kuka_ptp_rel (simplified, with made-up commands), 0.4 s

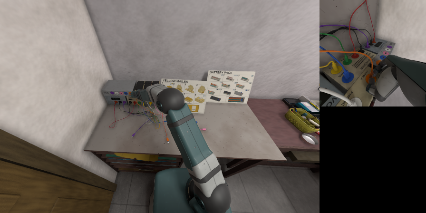R joints -32 48 81 -9 -76, 720 385 151, 83 -17 -53, 11 98 -14, 1, tips 18 37 106, 18 60 108, 6 45 62. Torso joints 626. Base. Camera 18 178 756, 68 3 -73, 4 -100 0

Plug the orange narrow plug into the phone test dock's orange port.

PTP_REL {A1 -0.06, A2 0.06, A3 -0.07, A4 0.04, A5 -0.11}
GRIP(0.0)
